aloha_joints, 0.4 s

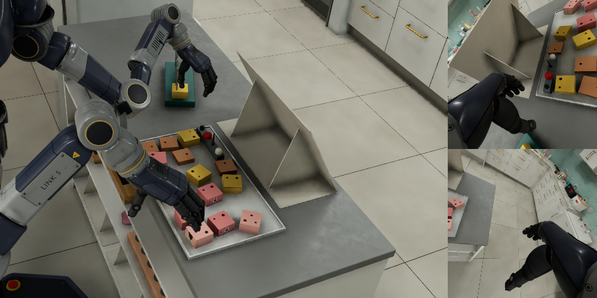R joints 71 90 -47 96 80 -98 20, 468 -364 361, 0 0 -100, 100 0 0, 96, tips 15 -12 123, 21 106 124, 4 106 125, -13 107 122, -28 104 102. L joints 1 59 62 85 -15 -109 -81, 505 409 134, 0 1 -100, -92 39 0, 66, tips 15 -6 125, 21 -88 125, 4 -87 125, -12 -88 122, -28 -90 109. Torso joints 612. Base. Camera 505 -1142 1151, 6 78 -63, 100 0 9
[0.023, 1.038, 1.081, 1.491, -0.266, -1.908, -1.412, 0.69, 0.015, -0.006, 0.125, 0.021, -0.088, 0.125, 0.004, -0.087, 0.125, -0.012, -0.088, 0.122, -0.028, -0.090, 0.109, 1.242, 1.569, -0.825, 1.684, 1.388, -1.715, 0.353, 1.00, 0.015, -0.012, 0.123, 0.021, 0.106, 0.124, 0.004, 0.106, 0.125, -0.013, 0.107, 0.122, -0.028, 0.104, 0.102, 0.612, 0.000, 0.000, 0.000]

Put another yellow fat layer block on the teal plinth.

[-0.112, 1.013, 1.053, 1.412, -0.209, -1.923, -1.483, 0.69, 0.015, -0.006, 0.125, 0.021, -0.088, 0.125, 0.005, -0.087, 0.125, -0.012, -0.087, 0.122, -0.028, -0.090, 0.109, 1.242, 1.569, -0.825, 1.683, 1.388, -1.715, 0.352, 1.00, 0.015, -0.012, 0.123, 0.021, 0.106, 0.124, 0.004, 0.106, 0.125, -0.013, 0.107, 0.122, -0.028, 0.104, 0.102, 0.612, 0.000, 0.000, 0.000]
